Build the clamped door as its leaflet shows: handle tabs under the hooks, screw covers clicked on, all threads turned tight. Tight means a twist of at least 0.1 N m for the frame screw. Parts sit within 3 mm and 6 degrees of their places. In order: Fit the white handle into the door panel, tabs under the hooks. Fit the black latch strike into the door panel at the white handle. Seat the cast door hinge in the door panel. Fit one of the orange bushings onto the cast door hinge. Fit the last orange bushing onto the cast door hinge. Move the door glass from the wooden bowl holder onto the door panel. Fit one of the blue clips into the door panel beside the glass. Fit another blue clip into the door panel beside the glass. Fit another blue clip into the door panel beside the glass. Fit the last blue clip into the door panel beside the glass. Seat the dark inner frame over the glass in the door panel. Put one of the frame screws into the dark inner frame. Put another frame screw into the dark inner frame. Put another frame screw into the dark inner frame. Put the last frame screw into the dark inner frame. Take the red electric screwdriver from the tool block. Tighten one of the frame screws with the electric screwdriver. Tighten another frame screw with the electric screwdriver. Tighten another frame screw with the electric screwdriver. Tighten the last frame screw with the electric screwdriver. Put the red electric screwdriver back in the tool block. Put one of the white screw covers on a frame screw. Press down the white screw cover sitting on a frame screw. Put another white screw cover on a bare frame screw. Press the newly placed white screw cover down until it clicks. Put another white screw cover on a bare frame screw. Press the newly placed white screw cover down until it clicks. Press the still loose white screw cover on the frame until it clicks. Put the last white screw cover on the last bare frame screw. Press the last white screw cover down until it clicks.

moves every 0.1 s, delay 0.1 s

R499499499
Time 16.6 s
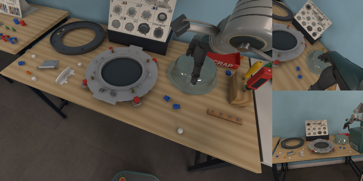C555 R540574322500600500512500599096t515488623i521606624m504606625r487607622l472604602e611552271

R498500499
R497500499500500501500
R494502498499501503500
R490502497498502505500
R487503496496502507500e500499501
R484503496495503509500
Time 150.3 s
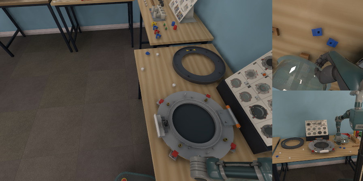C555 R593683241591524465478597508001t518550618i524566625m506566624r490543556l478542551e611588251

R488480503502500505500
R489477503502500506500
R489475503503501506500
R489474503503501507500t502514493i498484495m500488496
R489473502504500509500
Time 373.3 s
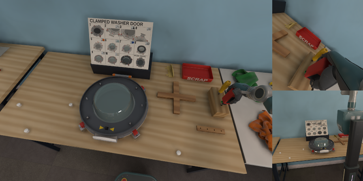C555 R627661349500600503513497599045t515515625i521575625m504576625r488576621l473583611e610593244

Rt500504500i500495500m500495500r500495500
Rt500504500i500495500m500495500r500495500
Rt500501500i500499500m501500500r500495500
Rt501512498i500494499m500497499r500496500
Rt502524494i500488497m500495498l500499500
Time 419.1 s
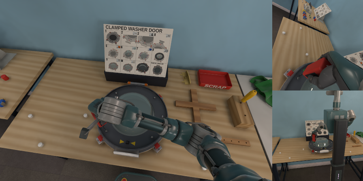C555 R456640309498600502425497566035t526522624i521573626m502571625r488565621l473588610e553619278

R499490499499500499500t498528491i499480495m501491497
R499495499
hold
hold
R501501498
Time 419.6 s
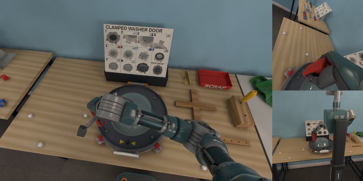C555 R456637309499600500425499566034t526523624i520573626m503571625r488565621l473588610e552618280

R503504498
R503506497
R502506498
R501505498
Rt499528491
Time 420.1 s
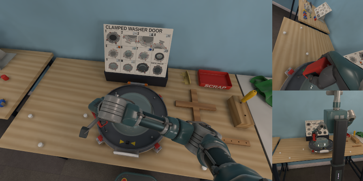C555 R457638308498600501425499566034t527523624i520573626m503571625r488565621l473588610e554618279

hold
hold
hold
hold
R500505497
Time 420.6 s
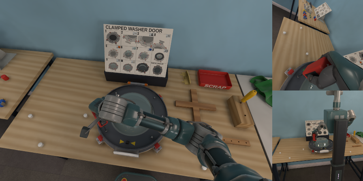C555 R457639308498600501425498566034t528523624i520573626m503571625r488565621l473588610e554618279

hold
R500505497
R500505498500501499500
hold
R499506498
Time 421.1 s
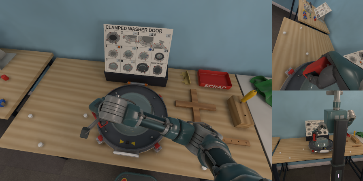C555 R457639308498600501425498567034t528523624i520573626m503571625r488565621l473588610e554618278

hold
R499505498
R500505498
R500505498500501499500
hold
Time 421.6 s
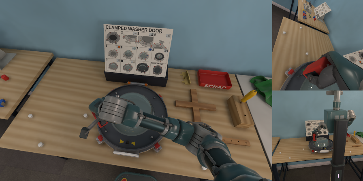C555 R457639308498600501426498567034t528523624i520573626m503571625r488565621l473588610e554618278

Rt496527491
hold
R499505498499501499500
hold
hold
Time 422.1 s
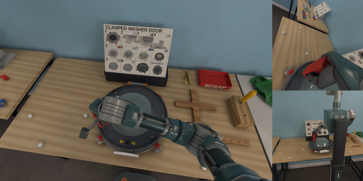C555 R457639308498600501427498568033t528523623i520573626m503571625r488565621l473588610e554619278

R500506498
hold
R500505498500501499500
hold
hold
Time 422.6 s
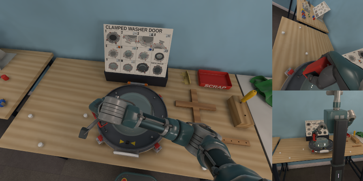C555 R457639308498600501427498568033t528523623i520573626m503571625r488565621l473588610e554619278

hold
hold
R500506498499501499500t495527492i501479494
hold
hold
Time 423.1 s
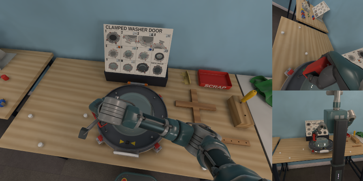C555 R457639308498600501428498569033t528523623i520573626m503571625r488565621l473588610e554619278

R500505499
hold
R499505499500501499500
R499505498
hold
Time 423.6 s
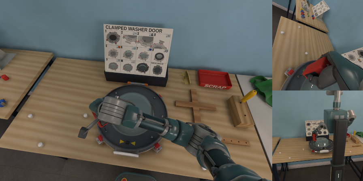C555 R457639308498600501428498570034t528523624i521573625m503571625r488565621l473588610e553619278

hold
hold
R500500498
R500495498
R499490499
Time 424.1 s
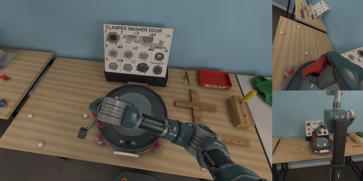C555 R457638308499600501429498570034t527522624i521573625m503571625r488565621l473588610e553619278

R499486499
R499490499
hold
Rt498528491i500480495
hold
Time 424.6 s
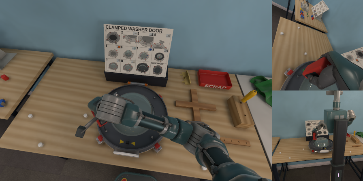C555 R458635308499600501429499570034t527522624i521573625m503571625r488565621l473588610e552618279

R498499500
R495499505
R490498512
R483497525
R477496538501500499500
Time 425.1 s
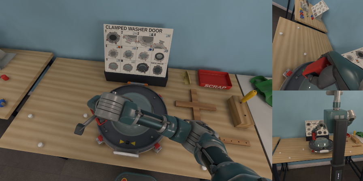C555 R456635310499600501429499570034t527522624i521573626m503571625r488565621l473588610e550618280

R475496550
R477496556501500499500e478472529
R488495561502500499500e492456538
R501494563e504448539
R518495561502501500500e510459527
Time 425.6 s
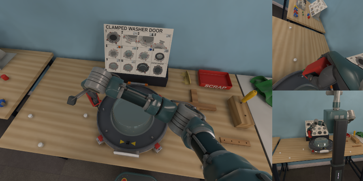C555 R446634336502600502428500569034t528522624i521573626m503571625r488565621l473588610e540605293

R529496556502501499500e511475515
R534497547e513486507
R533497538e512490505
R526498527501500500500e510493503
R517499516e506495502
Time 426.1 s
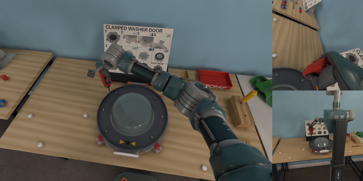C555 R458633363503600504428500570034t527522624i521573626m503571625r488565621l473588610e545591301

R507498506
hold
R499498499t499528491
hold
R500499499
